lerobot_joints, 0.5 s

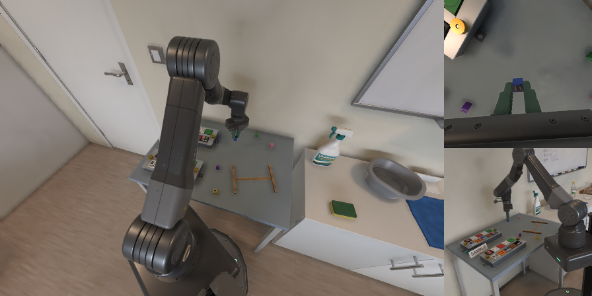R joints 61 54 72 1 55 136, 288 -536 98, 1 2 -100, -30 -95 -2, 16. Torso joints 479. Base. Head -43 50. Camera -113 -56 737, 47 -44 -77, -69 -73 0
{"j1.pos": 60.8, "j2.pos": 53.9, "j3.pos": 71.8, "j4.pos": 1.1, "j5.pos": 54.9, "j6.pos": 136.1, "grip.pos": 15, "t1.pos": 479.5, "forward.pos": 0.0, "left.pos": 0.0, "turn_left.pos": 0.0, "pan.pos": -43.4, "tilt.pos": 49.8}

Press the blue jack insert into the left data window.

{"j1.pos": 50.8, "j2.pos": 48.0, "j3.pos": 84.3, "j4.pos": 3.0, "j5.pos": 49.2, "j6.pos": 133.5, "grip.pos": 7, "t1.pos": 479.5, "forward.pos": -0.2, "left.pos": -0.1, "turn_left.pos": 0.0, "pan.pos": -43.3, "tilt.pos": 49.8}
